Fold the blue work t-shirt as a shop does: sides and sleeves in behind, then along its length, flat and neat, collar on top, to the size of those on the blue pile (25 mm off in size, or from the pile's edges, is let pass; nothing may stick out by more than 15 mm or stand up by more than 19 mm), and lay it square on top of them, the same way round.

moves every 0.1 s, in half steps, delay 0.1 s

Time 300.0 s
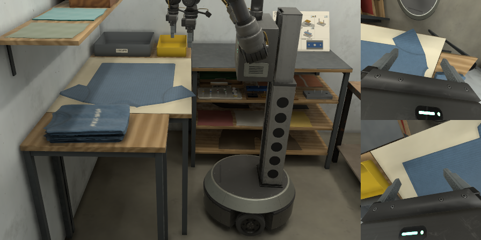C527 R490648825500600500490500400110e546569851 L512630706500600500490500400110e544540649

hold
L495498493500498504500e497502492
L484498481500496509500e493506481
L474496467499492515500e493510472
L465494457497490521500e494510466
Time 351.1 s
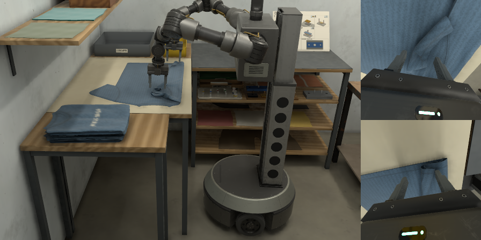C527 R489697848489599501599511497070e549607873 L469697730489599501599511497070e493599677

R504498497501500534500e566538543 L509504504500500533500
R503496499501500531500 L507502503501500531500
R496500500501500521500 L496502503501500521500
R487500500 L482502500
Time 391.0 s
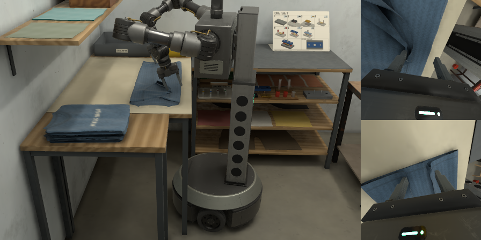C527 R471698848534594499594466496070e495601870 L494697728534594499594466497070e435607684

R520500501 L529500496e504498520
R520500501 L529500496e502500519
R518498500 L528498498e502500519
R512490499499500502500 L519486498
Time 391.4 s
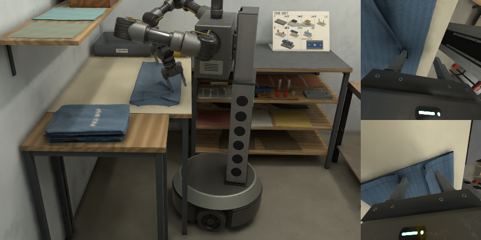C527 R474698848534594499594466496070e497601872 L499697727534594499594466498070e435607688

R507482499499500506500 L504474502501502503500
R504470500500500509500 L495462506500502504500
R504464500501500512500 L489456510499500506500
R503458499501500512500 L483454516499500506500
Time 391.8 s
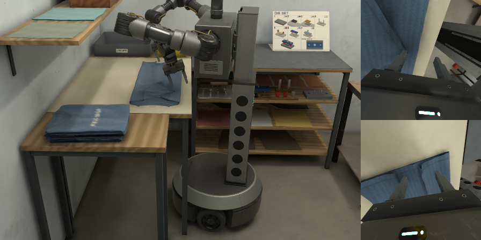C527 R475693848529596499596471496070e503597875 L499690728531595499595469497070e437599689

R503458499501500512500 L478456523500500504500
R503458499499500511500e534474512 L471462528500500504500
R503460499499500511500e533474509 L467466533502500505500
R503466499500500509500e528476507 L469476532500500504500
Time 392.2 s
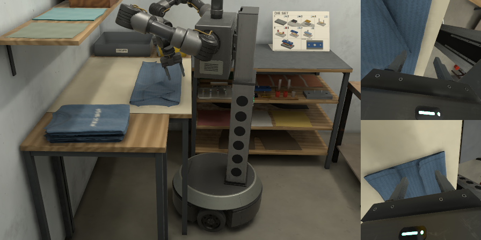C527 R476684848521598499598479496070e510592877 L493682733528596499596472497070e440591688

R503474499501500507500 L474482527500500504500
R500486500500500504500 L483490516
R500496500
hold
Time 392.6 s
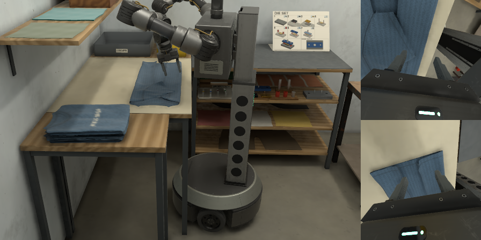C527 R476681848517598500598483496070e513590878 L490680737526597499596474497070e441588689

hold
R503500499500496500480 L490502502499494502480
R504502500499492502500 L479506503497488501500
R506504501499488502500 L469508505497482501500
R506504501499486502500 L466508506497480501500
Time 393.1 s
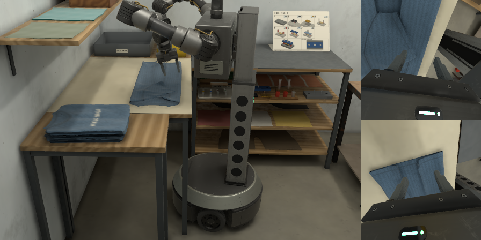C527 R477681848517599500599483500053e513591879 L487680738526597499597474502070e440590687

R506504501497484501500 L462508506499478502500e498500486
R509504500497482501500 L459508507496476503500e497500488
R511506501499480502500 L454510507496472503500e496506485
R511506501499480502500 L453510506496472503500
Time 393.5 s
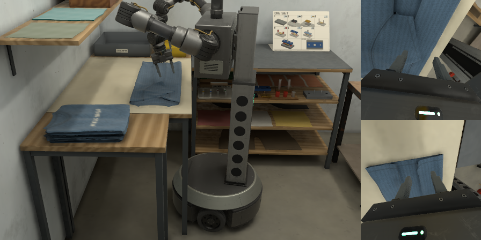C527 R478682848516599501598484511050e514591880 L479682739525597501595476518051e440590685

R509506500499480502500 L448510506496470503500
R509506500497478501500 L447510508496468503500
R511506501497476501500 L445512509496466503500
R513506502497476501500 L445512509496466503500
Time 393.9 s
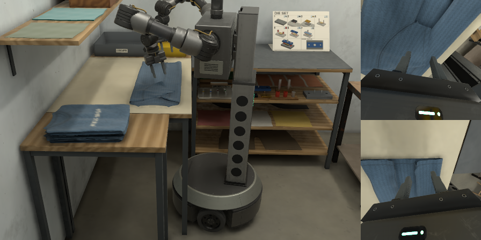C527 R480684848514599502595486526050e516592881 L469684741523597504589478539050e438593682

R513508502498474504500 L443512508496464505500
R513508502498474504500 L441510507494462504500
R513508502498474504500 L440510509494462504500
R513508500497472501500 L440512509496462503500
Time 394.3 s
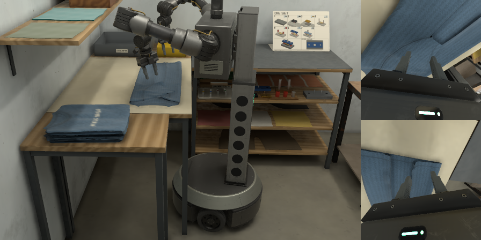C527 R483685848512599503589488543050e518593882 L457687742520598506577481561050e437595681

R513508500497472501500 L440512509496460505500e497508501
R513508500497472501500 L438510508496460505500e498504504
R515508501498472504500 L438510508494460504500
R514508502498470504500 L441510507494460504500
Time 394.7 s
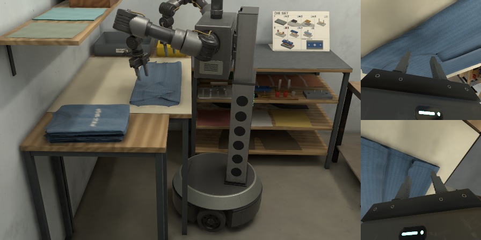C527 R485687848510599503579490560050e520595884 L445689744516598507557485580050e437597682

R513508502496472503500e513500504 L441510507494460504500
R513508502497472501500e513502506 L441510507496458505500
R513508500496472503500e514506507 L441508507496458505500
R514508498496470503500e514512509 L444508506496460505500
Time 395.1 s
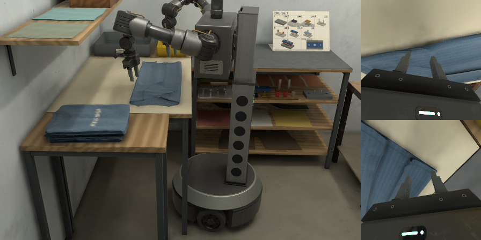C527 R488689849508600504566492575050e523596885 L433691746511599508532489594050e436600684

R513508500498472504500 L446506505494460504500
R514508502499472502500 L448508506495460502500
R513508502497472501500 L448506506496462503500
R512508499496474503500 L450506503496462505500
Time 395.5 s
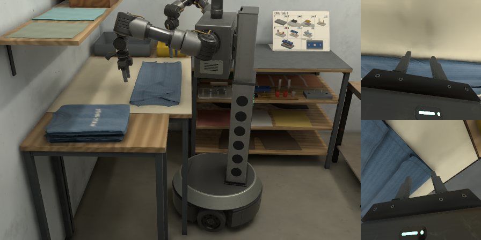C527 R491690849505600503549494587050e526598887 L422692747508599506505493600050e436603688

R512508499496474503500 L452504503496464505500
R513506500498474504500 L455506505494464504500
R513506502499476502500 L458504504495466502500
R512506499499478502500 L461504503496468503500
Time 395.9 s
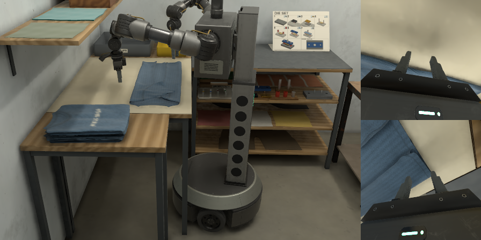C527 R493692849503600502533497594050e529600889 L413694748504600504480497598050e436605693

R509506500497478501500 L462502502496470503500
R509506500497480501500 L465504503496470503500
R509506500497480501500 L467502504496472503500
R509506500499482502500 L471502501496474503500
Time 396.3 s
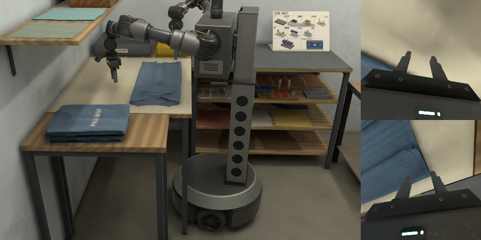C527 R495693849502600501519498598050e532602890 L405694749502600503459498591050e437608699

R509504500499484502500 L473502500496478503500
R507504499499486502500 L475502501496478503500
R507504499499488502500e510500503 L479500501496482503500
R504504500499488502500 L484500501499484502500
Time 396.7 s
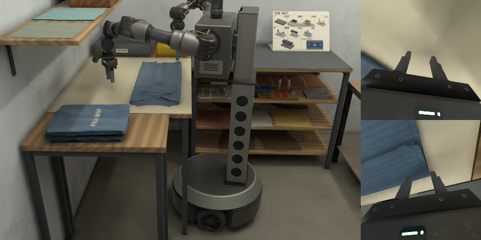C527 R497694849500600501507499600050e534603891 L400694749501600501445500584050e439610704

L491500500
L496500500500496500500
hold
hold
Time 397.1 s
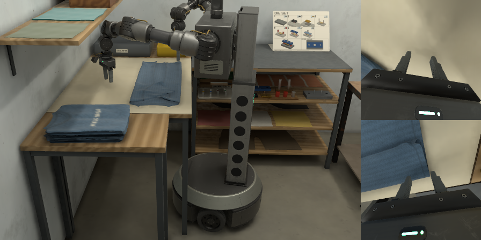C527 R497694849500600500503500600050e534603891 L398695749500600500441500580050e439611705

R502500501
R501500498
L500500500 B500500498
L501500503 B500500497
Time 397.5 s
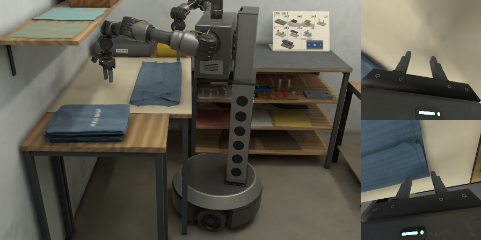C527 R497695849500600500503500600050e534603891 L398695749500600500441500580050e439611706

R496500498500498500500 L501500507500502500500 B500500495
R495500497 L502500510 B500500493
R493498497 L500500509 B500500492
R491498496500498500500 L501500507500502500500 B500500491
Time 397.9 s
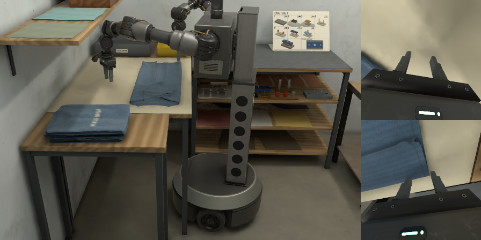C527 R498695849500600500504500600050e536603891 L399695753500600500443500582050e439611710

R487500494500496500500 L501500507 B500500489
R486500491 L501500507 B500500487
R485500490500496500500 L501500507 B500500487
R481500489500496500500 L501498507499502502500 B500500486
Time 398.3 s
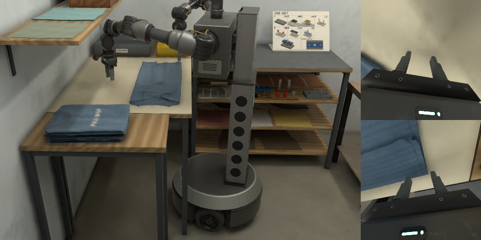C527 R499694850500600500505500600050e538602890 L399695760500600500446500584050e439611715

R479500488500494500500 L502500505 B500500485
R477500489500494500500 L502500505 B500500484
R477500489500494500500 L502500505 B500500483
R475500488500494500500 B500500482
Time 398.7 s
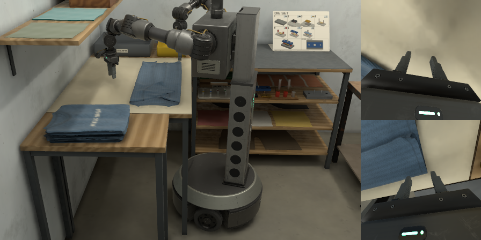C527 R500695850500600500506500600050e539601890 L401695768500600500451500587050e439611722

R474498485500494500500 L501500503 B500500482
R472498484500494500500 L501500503500502500500 B500500482
R470500483500492500500 B500500482
R470500483499492502500 B500500482
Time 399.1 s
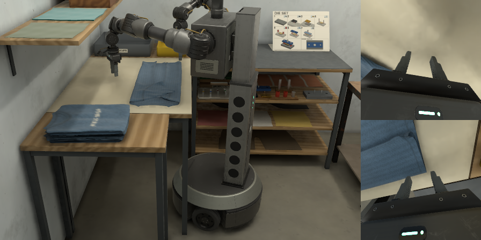C527 R501694851500600501507499600050e540599888 L403695777500600500456500590050e439612729

R469500485499492502500 B500500482
R472500484500494500500e467488486 B500500482
R472500484500492500500 B500500482
R470498483500492500500 B500500483
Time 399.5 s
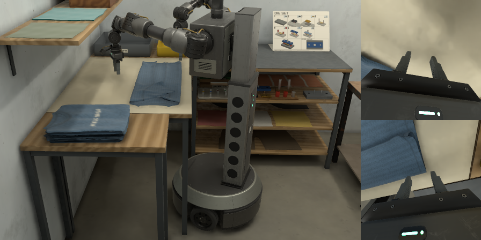C527 R501695851500600500507500600050e541597887 L406695786500600500461500592050e439612736

R470498483500492500500 L499500497 B500500484
R471500486500494500500 L498500495500498500500 B500500485
R473500487500494500500 B500500486
R476500486500494500500 L498498495 B500500487
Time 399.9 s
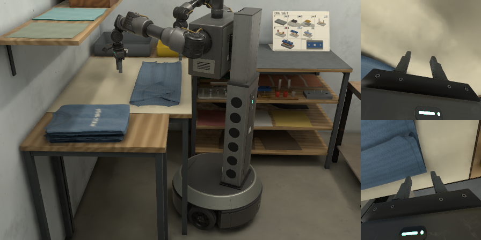C527 R501695851500600500506500600050e542597885 L408695792500600500465500594050e439611740

R477500487500494500500 L498498495 B500500488
R479500488500494500500 L497500492 B500500489
R480498490 L497500492500498500500 B500500491
R480498490500496500500 L497500492 B500500493
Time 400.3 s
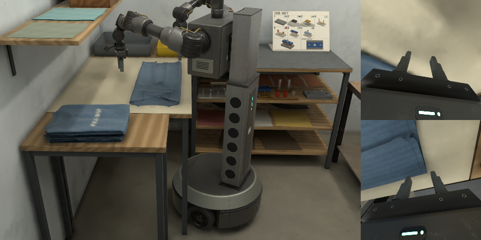C527 R500695850500600500505500600050e542597884 L410695796499600500468500595050e438611743

R483500490499496502500 L497500492 B500500494
R486500491499496502500 L497500492 B500500495
R491500496 L497500492501498498500
R493500497500498500500 L497500492
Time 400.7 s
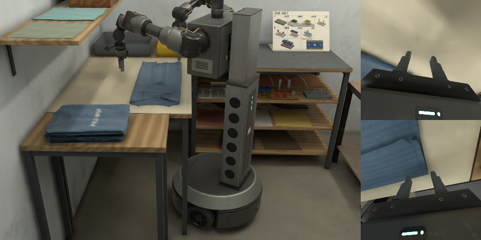C527 R499694850500600500505500600050e541597883 L410695797500600500468500595050e437611743

R494500495 L497500492500498500500
R494500495 L496500494
R496500498 L498498495
R500500500500498500500
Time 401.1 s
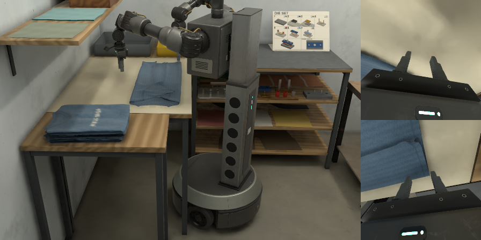C527 R497695849500600500504500600050e540597882 L409695796500600500467500594050e436611741

R500498500
L500500500
hold
hold
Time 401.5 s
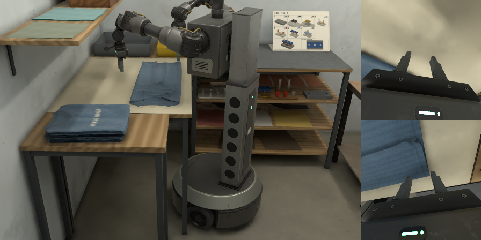C527 R497694849500600500503500600050e540596882 L409695795500600500467500594050e436611741

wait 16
R501500503 B499500502
L498500495 B498500504
R502500505500502500500 L496500489500498500500 B497500508
R501498507 L494498484 B496500512
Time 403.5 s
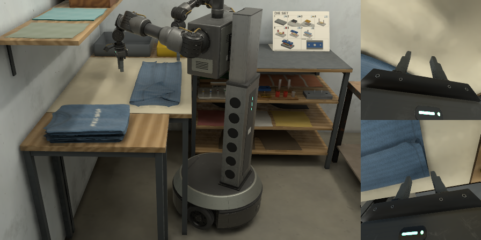C527 R497694849500600500502500600050e539597882 L409695794500600500467500594050e436611739

R499498511500504500500 L493498481500496500500 B495500515
R502498514500504500500 L493500481500496500500 B494500517
R507500519500506500500 L496500485 B492500519
R510500520500506500500 L497500488500498500500 B492500521
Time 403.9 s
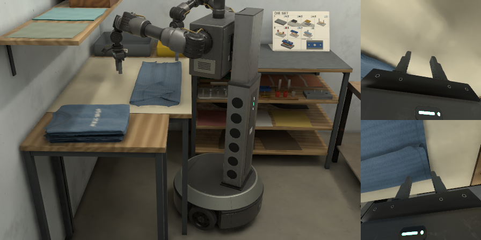C527 R494694847500600500500500600050e537597881 L407695782500600500460500592050e436610728

R511500523500506500500 L498498490500498500500 B492500522
R512500526500508500500 L498500490 B491500523
R514500527500508500500 L497500492 B491500523
R518498527500508500500 B491500523
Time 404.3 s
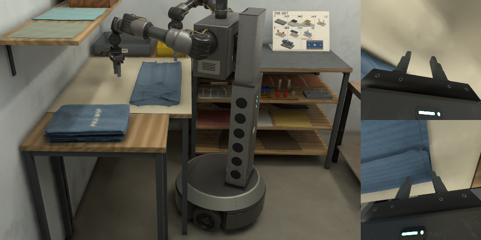C527 R492695846500600499499501600050e535598880 L408695769500600500453500588050e439610716

R518498527502508501500 L500498500 B492500522
R518500527500508500500 L501500503 B492500520
R519500525500508500500 L501500507 B493500518
R521500526500508500500 L502500510 B494500516
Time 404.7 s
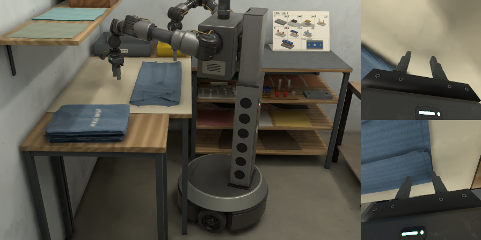C527 R492694846500600500498500600050e535599880 L409695758500600500448500585050e443610708

R520500523500508500500 L503500512500502500500 B495500513
R517500519500506500500 L503500512 B496500509
R517500515500506500500 L503500517500504500500 B497500506
R518500513 L503500517
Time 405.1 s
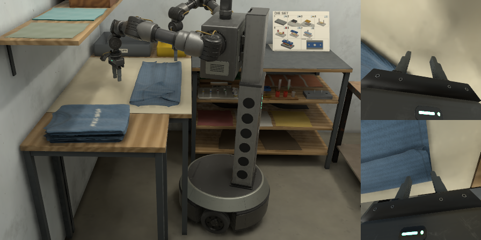C527 R493694847500600500500500600050e538600881 L410694754500600500446500584050e447610707

R522500510500504500500e520494505 L503500517500504500500
R518500509501504498500e515494505 L503500517 B500500498
R508500502 L503500517500502500500 B500500495
R501500498500500500500 L503500512500502500500 B500500493
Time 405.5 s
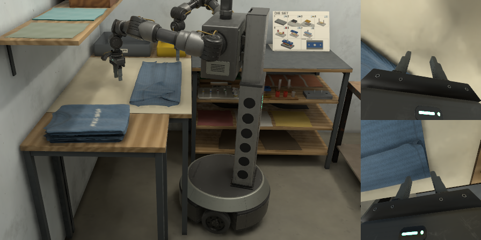C527 R497694849500600500503500600050e541600882 L411694757500600500448500585050e448611711

R495500497 L503500512 B500500492
R491500496500498500500 L502500510500502500500 B500500490
R488500492500496500500 L502500510500502500500 B500500489
R486500489 L500500509 B500500487
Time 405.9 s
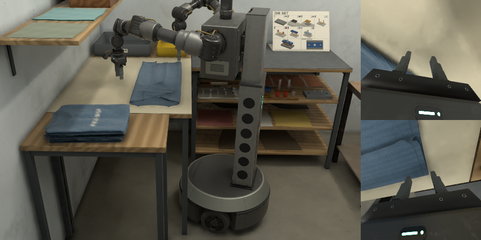C527 R499694850500600500504500600050e544600883 L412695764500600500451500587050e449611717

R483500490500496500500 L501500507500502500500 B501500486
R479500488500496500500 L503500508 B501500484
R477500487500494500500 L501500507 B500500483
R475498483500494500500 L501500507500502500500 B499500482
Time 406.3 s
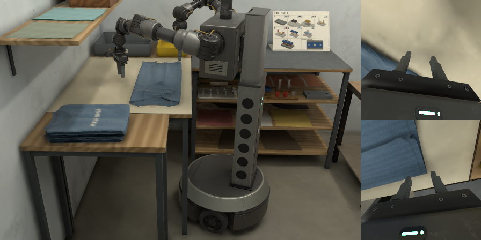C527 R500695851500600500506500600050e546599882 L414695772500600500456500590050e450612725

R473498483500492500500 L502498505 B500500481
R469498481500492500500 L504498506 B500500480
R467500482500492500500 L502500505 B500500479
R466500479500492500500 L502500505500502500500 B500500478
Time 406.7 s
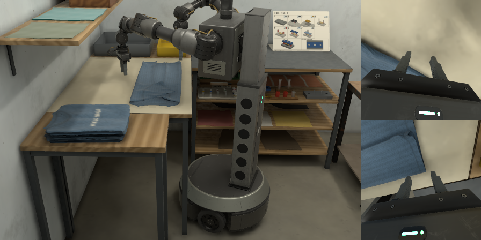C527 R501694851500600500506500600050e548598880 L417695782500600500462500592050e451612733

R466500479500492500500 L502500505 B500500477
R464500478500492500500 L502498505 B500500476
R462500477499492502500 L502500505 B500500475
R460500476499490502500e459492478 L503500504 B500500475
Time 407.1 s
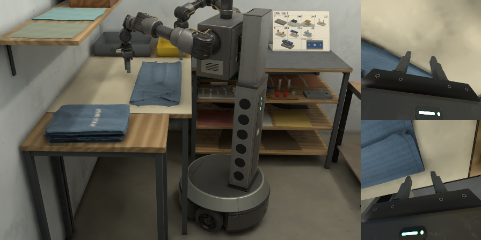C527 R502694852501600500507500600050e550598879 L422695793500600500469500595050e452612742

R458500476500490500500 B500500475
R458498476502490501500 B500500475
R456498472502490501500 L500498500 B500500474
R457500475500490500500 B500500474
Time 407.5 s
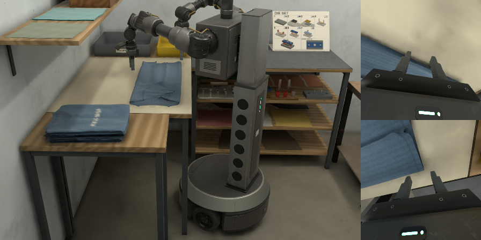C527 R503694852500600500508500600050e552597875 L427695804500600500476500597050e454612751

R457500475500490500500 B500500475
R457500475499490502500 B500500475
R457498475500490500500 L499500497 B500500476
R457500475500490500500 B500500477
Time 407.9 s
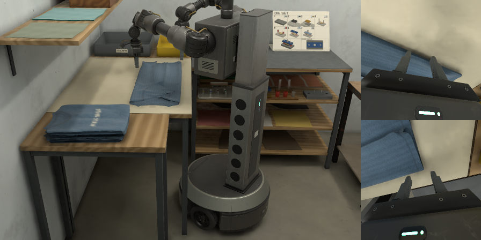C527 R503694852500600500508500600050e554597872 L433695815500600499483501599050e456612760

R457500475500490500500 L497500496 B500500477
R458500476500490500500 B500500477
R462498477500490500500 B500500479
R462500477500490500500 L499500497 B500500480
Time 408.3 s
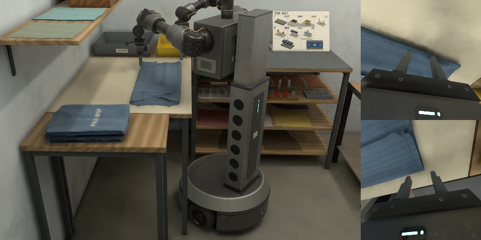C527 R503694852500600500508500600050e555597869 L439695823500600500490500599050e458612767

R461500479499492502500 L496500494 B500500481
R466500479499492502500 L496500494502498501500 B500500481
R467500480500492500500 L495500496 B500500482
R469500481500492500500e467494477 L497498496 B500500484
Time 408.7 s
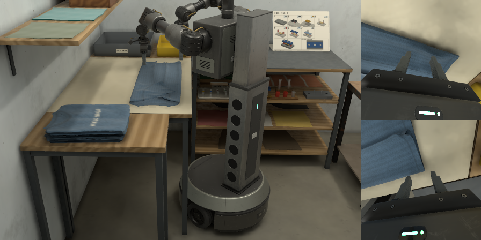C527 R502694852500600500507500600050e556598866 L444695830500600500495500600050e458612771

R468498483502492501500 L496498494 B500500486
R470498483502494501500 L495500493500498500500 B500500488
R474500485500494500500 L493500492 B500500490
R478500485500494500500 L495500493 B500500491
